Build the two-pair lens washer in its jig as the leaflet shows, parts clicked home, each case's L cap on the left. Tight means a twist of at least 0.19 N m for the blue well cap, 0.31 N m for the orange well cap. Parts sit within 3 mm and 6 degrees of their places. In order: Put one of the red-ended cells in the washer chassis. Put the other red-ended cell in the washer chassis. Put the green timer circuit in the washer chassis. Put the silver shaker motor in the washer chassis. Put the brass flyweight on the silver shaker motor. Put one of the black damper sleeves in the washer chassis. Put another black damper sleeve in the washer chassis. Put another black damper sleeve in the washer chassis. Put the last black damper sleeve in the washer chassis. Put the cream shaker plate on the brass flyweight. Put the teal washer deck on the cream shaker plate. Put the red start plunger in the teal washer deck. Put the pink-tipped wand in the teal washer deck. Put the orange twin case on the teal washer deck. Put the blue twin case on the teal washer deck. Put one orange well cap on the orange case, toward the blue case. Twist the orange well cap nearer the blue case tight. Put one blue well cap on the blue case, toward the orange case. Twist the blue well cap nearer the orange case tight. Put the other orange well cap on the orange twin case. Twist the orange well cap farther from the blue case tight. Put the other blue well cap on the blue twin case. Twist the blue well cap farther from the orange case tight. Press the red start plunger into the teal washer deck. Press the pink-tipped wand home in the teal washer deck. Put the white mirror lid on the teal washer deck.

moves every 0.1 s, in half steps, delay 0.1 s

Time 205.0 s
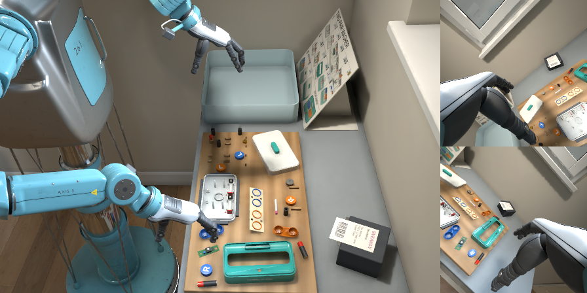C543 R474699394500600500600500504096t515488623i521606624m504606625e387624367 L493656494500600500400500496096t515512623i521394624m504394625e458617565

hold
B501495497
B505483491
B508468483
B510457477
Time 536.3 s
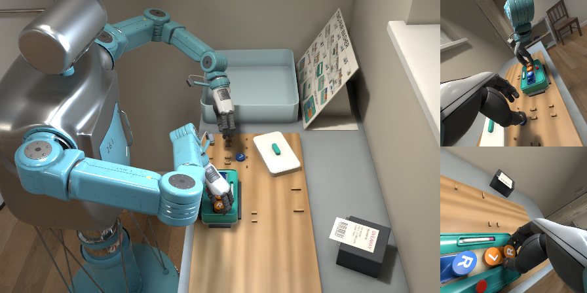C543 R490744453500600500567500426028t513524624i525568626m506566625e472678403 L494732519499597476461522590033t515477625i524429625m506429625e437680602

R500502500500428500500t501497500i500503500m500504500e496464455
R499502498500410500500t500498500m500503500
R499500498500408500500t500499500i500503500
R500500500500408500500e478458428
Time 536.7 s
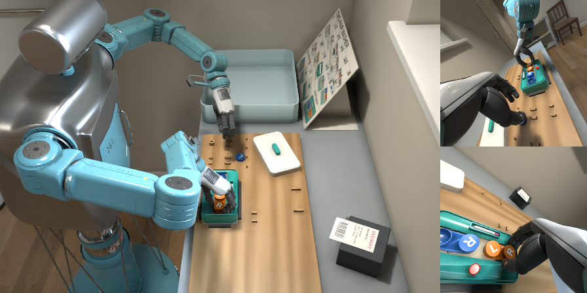C543 R490744453500600499595500470033t514522624i525571626m506570625e470670391 L494732519499597476461522589033t515477625i524429625m506429625e437680602

R500500500501408502500
R500500500501408502500e470460433
R499500498503414501500t501503500i499496499m501498500
R499500498502446499500t501505500i499494499m501496500
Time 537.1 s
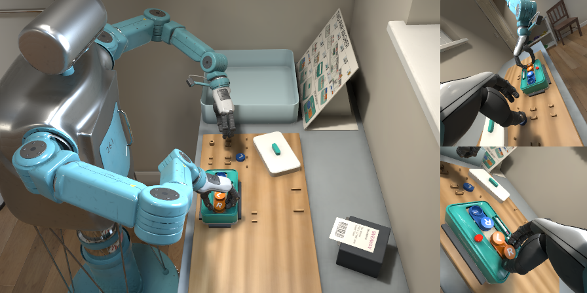C543 R490744453500600499593500537034t514522624i524572626m506571625e464662378 L494732519499597476461522589033t515477625i524429625m506429625e437680602

R502500499500480500500i499494500m500496500
Rt500504500m500495500
R501500502t500499500i500502500m500495500
Rt501500500i500499500m500501500
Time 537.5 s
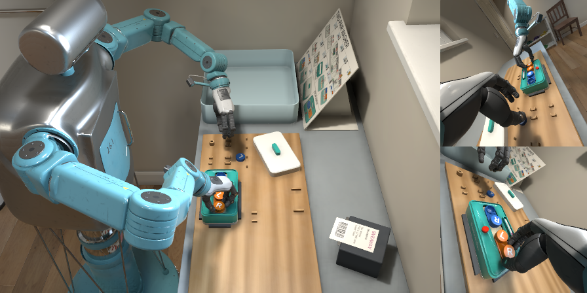C543 R490744453500600500585500552027t515525624i524567626m506566625e464661376 L494732519499597476461522589033t515477625i524429625m506429625e437680602

R500500500500506500500t501507499i500496499m500499499
R500500500500538500500t501514497i499493499m500496498e511516519
R498502501500574500500t501512497
R499500503500590500500m500495498e530538559
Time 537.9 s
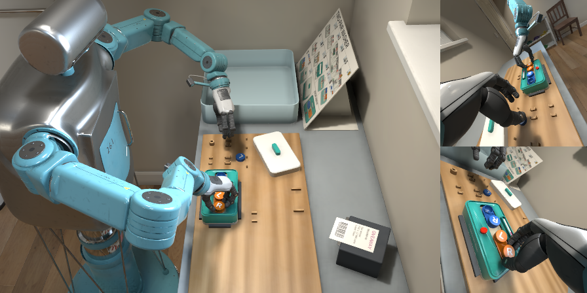C543 R490744453500600500594500535025t514527624i524567626m507566625e466664380 L494732519499597476461522590033t515477625i524429625m506429625e437680602

R501500502500594500500t502512497i499493498m499494498
R501500502500594500500t502513497i499492498m499493498e526538572
R499500503500594500500t502514497
R499500503499594498500t503514496e515540569
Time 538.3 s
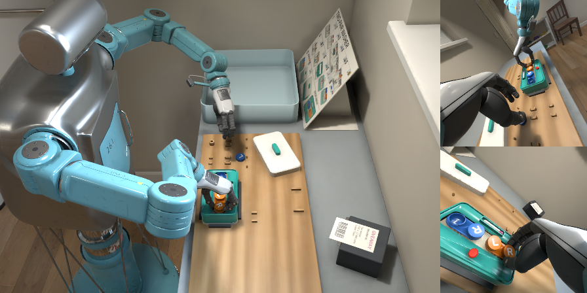C543 R490744453500600501594500467024t514527624i524566625m506566625e471673394 L494732519499597476461522590033t515477625i524429625m506429625e437680602

R501502502499586498500t502511497i499494498m500495498
R501502502498554501500t501503499i500498499m500498499
Rt500499500i500501500m500501500
R500500500500504500500t500499500i500501500m500501500
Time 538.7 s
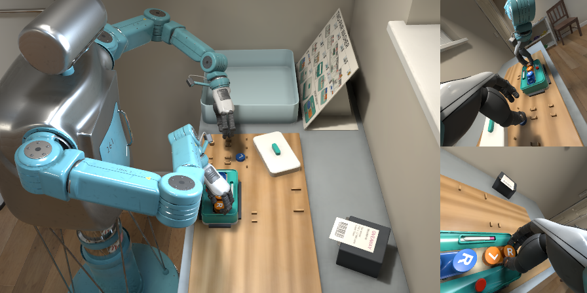C543 R490744454500600500567500426025t513526624i524566625m506566625e472678403 L494732519499597476461522590033t515477625i524429625m506429625e437680602

R498500501500494500500t501498500i500502500m500502500
R498502501500462500500t501498500i500503500m500503500
R500502500500428500500t501497500i500503500m500504500e496464455
R501500497500412500500t500498500
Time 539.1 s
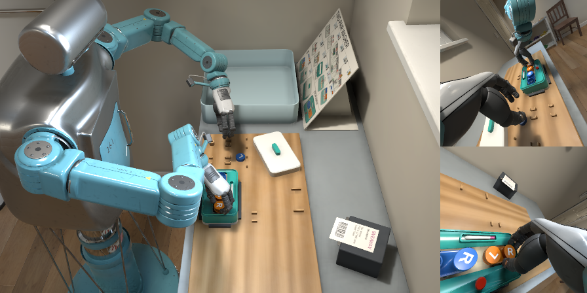C543 R490745454500600500580500440030t514524624i524569625m506569625e472675398 L494732519499597476461522589033t515477625i524429625m506429625e437680602

R499500498500408500500t500499500e485456431
R500500500502408499500i500501500
R500500500501414502500i500501500
R499500498501446502500e481476457
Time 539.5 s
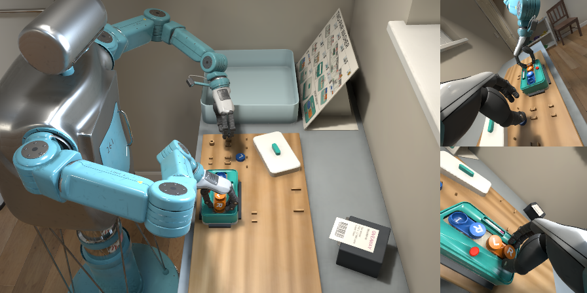C543 R490745454500600500600500503034t514522624i524571625m506571625e467667384 L494732519499597475461522589033t515477625i524429625m506429625e437680602

R499498498500480500500
Rt501500500
R501500502m500501500
R500502500501496502500
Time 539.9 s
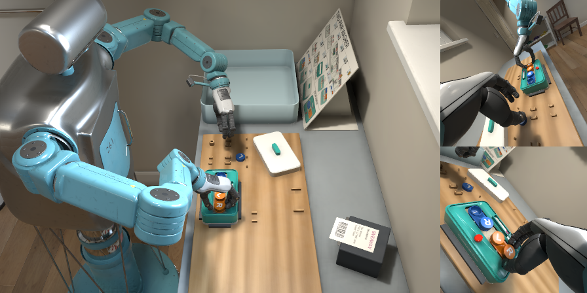C543 R490744453500600499598500520034t514522624i524572625m506571625e467665382 L494732519499597476461522589033t515477625i524429625m506429625e437680602

R500502500501462502500
R502500499500434500500t500502500i500497500m500498500e480470463
R501500497502450499500t500504500i500495500m500496500
R502500499502480499500
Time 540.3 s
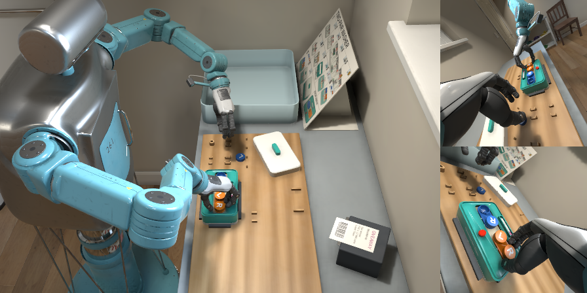C543 R490745453500600500588500548033t515523624i524570625m506571625e464661376 L494732519499597476461522590033t515477625i524429625m506429625e437680602

Rt500503500i500495500m500496500
Rt500498500i500499500m500496500
Rm500496501
R498500501500506500500m500496500
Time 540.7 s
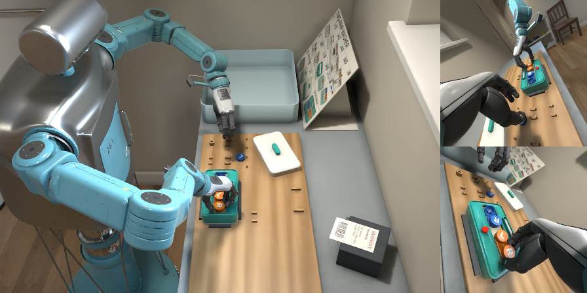C543 R490744453500600500586499552028t515523624i524567626m506566625e463661376 L494732519499597476461522590033t515477625i524429625m506429625e437680602

R498500501498538501500t500503500i500498500m501500500
R498500501499574503500t501508499i500496499m500498499e523532542
R501500502500590500500t501510498i499495499m500497498
R501500502499594498500t501510498i499495499m500495498e529538569
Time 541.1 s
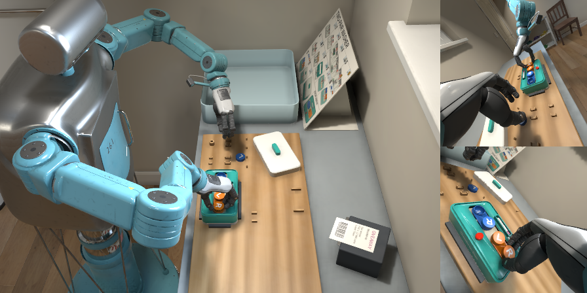C543 R490744453499600500599501510026t515525624i524565625m506565625e467667383 L494732519499597476461522590033t515477625i524429625m506429625e437680602

R500500500499594498500t502511498i499494499m500494498
R500500500500594500500t502512497i499494498e520540573
R501502502500594500500t502514497i499493498m499493498
R501500502499586498500t502511498i499495499m500495498
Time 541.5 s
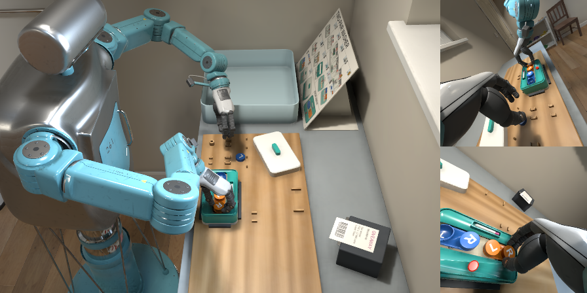C543 R490745453500600501583500444024t514525624i524565625m506565625e472676398 L494732519499597476461522590033t515477625i524429625m506429625e437680602

R498500501499554498500t501503500i500498500m500498500
R498500501500520500500t500499500i500501500m500501500
Rt500498500i500501500m500501500
R500502500498494501500t500498500i500502500m500502500e503490501
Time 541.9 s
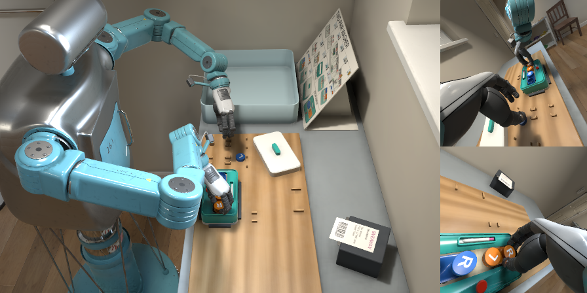C543 R490744454500600500567500426027t514524624i524567626m507566625e472679402 L494732519499597476461522590033t515477625i524429625m506429625e437680602

R500502500498462501500t500497500i500502500m500503500e501476480
R500500500500428500500t500497500i500504500m500504500
R500502500500410500500t500498500m500504500e489460437
R500502500500408500500t501500500m500502500
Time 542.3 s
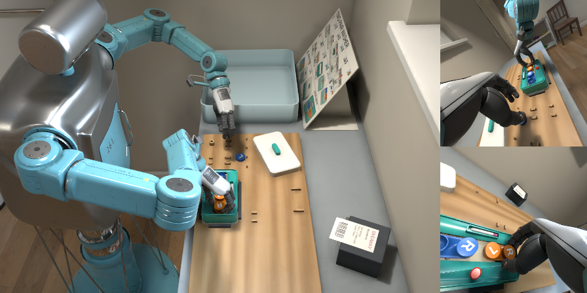C543 R490745453500600500592500462033t514521624i524570625m507570625e471673394 L494732519499597476461522589033t515477625i524429625m506429625e437680602

R500502500501408502500t500501500i500502500e478460428
R499502498501408502500i500501500m500499500
R499502498500408500500e470460433
R499502498500414500500
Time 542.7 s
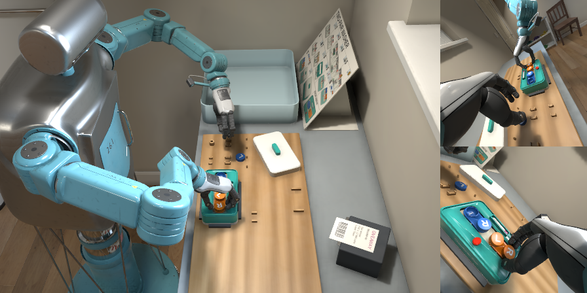C543 R490745453500600499596500529033t515522624i524571625m507570625e466665380 L494732519499597476461522590033t515477625i524429625m506429625e437680602

R500502500501446502500i500499500
R502502499501480502500
Ri500499500
Ri500499500m500501500
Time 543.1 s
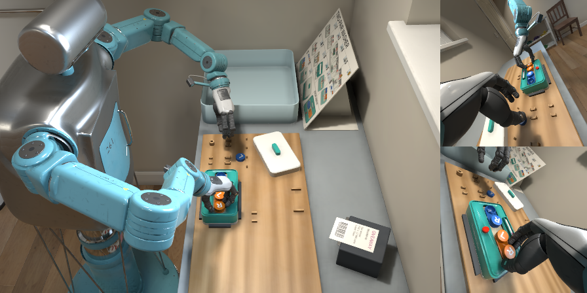C543 R490745453500600500586500552032t515522624i524570625m507570625e463661376 L494732519499597476461522589033t515477625i524429625m506429625e437680602

Rt499499500
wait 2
Rt500501500
Rm500501500
Rt500504500i500495500m500496500
hold
Rt500505500i500495500m500495500
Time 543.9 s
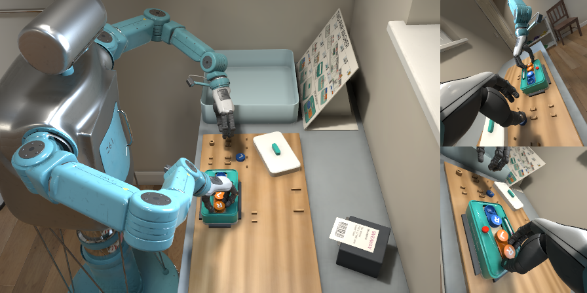C543 R490745453500600500586500551029t515523624i524567626m507567625e463661376 L494732519499597476461522590033t515477625i524429625m506429625e437680602

Rt500505500i500499500m500495500
Rt500501500i500498500m499500500
Rt501515497i499492498m499494498
Rt502529490i498485495m499488494
Rt504538484i497480493m499483492
R500502500500524500500
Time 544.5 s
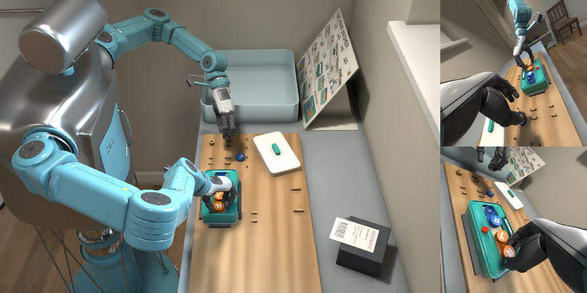C543 R490745453500600500586500551023t515526624i524565625m506564625e463661376 L494732519499597476461522590033t515477625i524429625m506429625e437680602

R501502502500566500500t504537484i497479492m500483492e521532534
R501502502502584499500
R499502503501572497500e523532549
R498502501499558498500
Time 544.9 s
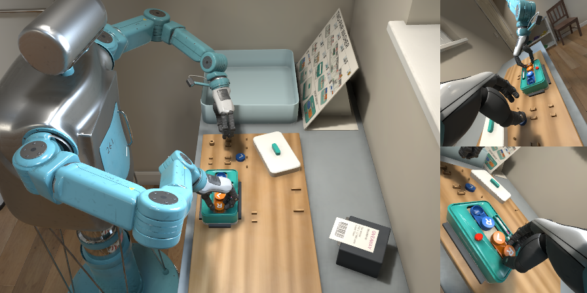C543 R490745453500600500600500510022t513527624i524564625m506565625e468668384 L494732519499597476461522590033t515477625i524429625m506429625e437680602

R500502500500552500500
R501502502500550500500e514522539
R501502502500550500500
R500502500500550500500
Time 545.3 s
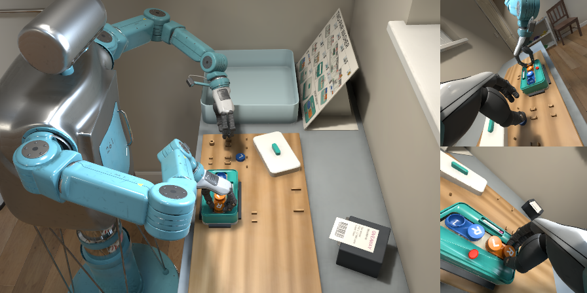C543 R490745453500600500596500472022t511527624i524564625m506565625e470673392 L494732519499597476461522590033t515477625i524429625m506429625e437680602

R500502500500552500500t510537484m499481492
R500502500499552498500e508520540
R500502500497550499500
R500502500498538501500t513537484e506504530
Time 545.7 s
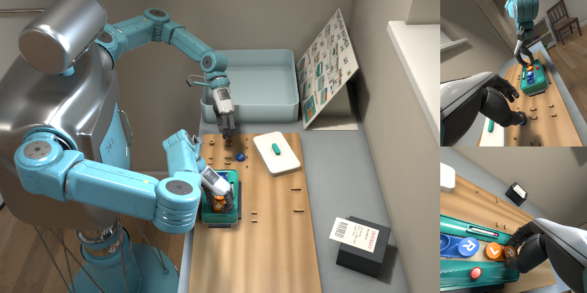C543 R490745453500600500579500439022t509527624i524563625m506565625e472678400 L494732519499597476461522590033t515477625i524429625m506429625e437680602

R500502500500520500500
hold
Rt515537484m499480491
hold
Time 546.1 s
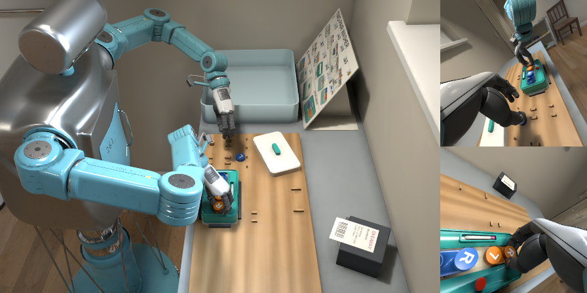C543 R490745453500600500570499429022t509528624i525563625m506566625e472677402 L494732519499597476461522590033t515477625i524429625m506429625e437680602

hold
R500502500501476502500t515537483
R500502500501456502500t512529489i497485495m500485494
R501502502500466500500t503511498i499495499m500495499
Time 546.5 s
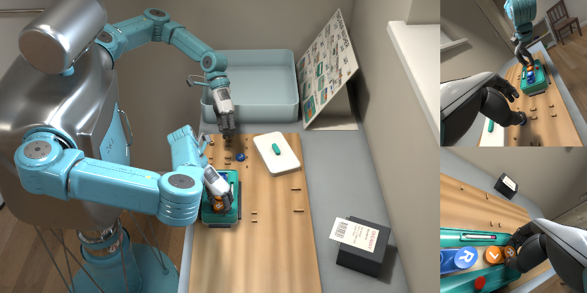C543 R490745453500600500578500438022t513527624i525564625m505564625e472675399 L494732519499597476461522590033t515477625i524429625m506429625e437680602

R501500502t496500500i500499500m500502501
Rt495499499i500500499m500503500
R501502502t496499499i500501499m500503499
Rt498499499i500502499m500503499
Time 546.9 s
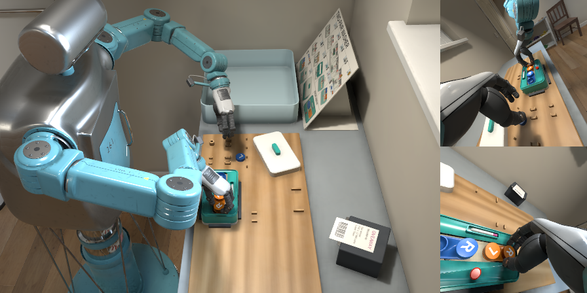C543 R490745453500600500584500446027t512524624i525565625m505567625e472675398 L494732519499597476461522589033t515477625i524429625m506429625e437680602

Rt499496500i500505500m500505500
Rt501496500i499505500m501504500
Rt503497501m501502501
Rt504498501
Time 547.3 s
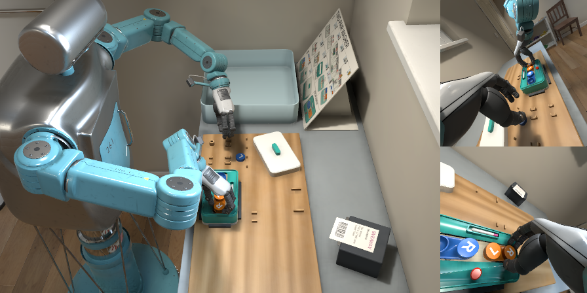C543 R490745454500600500584500446034t511522624i524570625m506571625e472675398 L494732519499597476461522590033t515477625i524429625m506429625e437680602

Rt504501500
R500500500500494500500t503507499i500497500m500498499
R500502500500466500500t502512498i499495499m500495498e497480478
R502502499502438499500t501516497i499493499m500493498
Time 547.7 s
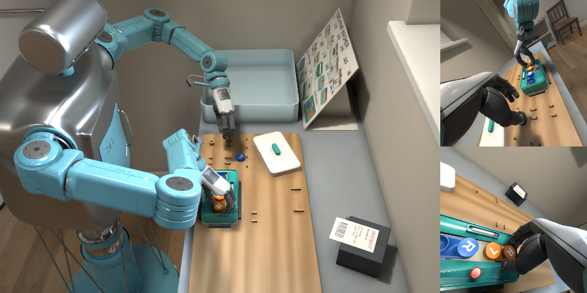C543 R490745454500600500587500450030t515525624i524570625m506570625e472673396 L494732519499597476461522589033t515477625i524429625m506429625e437680602

R501500497502424499500t500509498i499496499m500496499e484464441
R499500498500422500500t498500500i500500501m500499500
R500500500500420500500t496498500e477466441
R500500500500424500500i501500500m500501500
